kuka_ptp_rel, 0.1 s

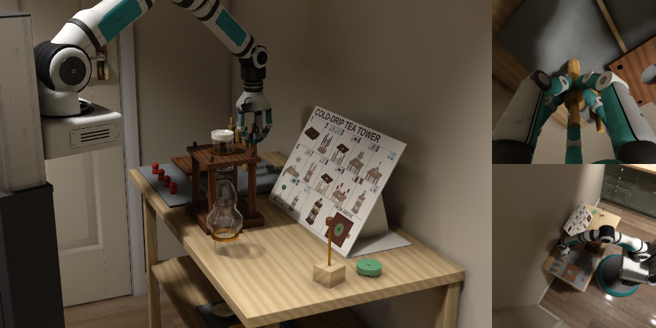R joints -5 51 80 0 49 -67, 691 55 133, 0 0 -100, 30 95 0, 17, tips 0 -16 146, 16 -5 146, 10 14 146, -10 13 146, -15 -5 146. Torso joints 682. Base. Camera -581 -1522 715, 59 75 -31, 79 -62 0

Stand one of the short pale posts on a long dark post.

PTP_REL {A1 0.05, A2 -2.06, A3 0.40, A4 -0.02, A5 1.66, A6 0.87}
GRIP(1.7)
